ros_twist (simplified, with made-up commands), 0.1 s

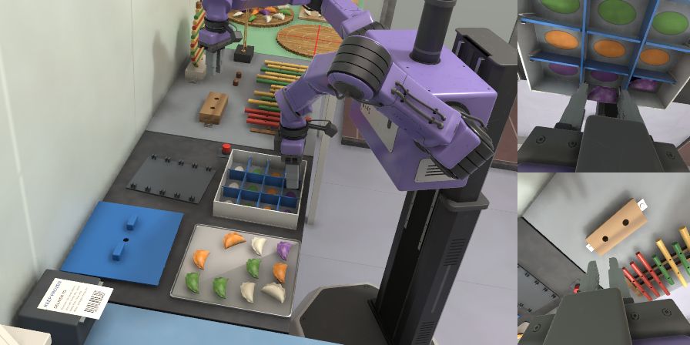R 440 -440 162, 0 0 -100, -77 -64 0, 18. L 304 -28 69, -11 4 -99, -38 -93 0, 46. Base. Camera 726 1117 926, -23 -79 -57, -97 22 9

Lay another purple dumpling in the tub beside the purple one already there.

right_twist: {linear: {x: 0.000, y: 0.000, z: 0.000}, angular: {x: 0.00, y: 0.00, z: 0.00}}
right_gripper: {position: 0.018}
left_twist: {linear: {x: 0.001, y: -0.001, z: -0.061}, angular: {x: 0.00, y: 0.00, z: 0.00}}
left_gripper: {position: 0.045}
cmd_vel: {linear: {x: 0.000, y: 0.000}, angular: {z: 0.00}}
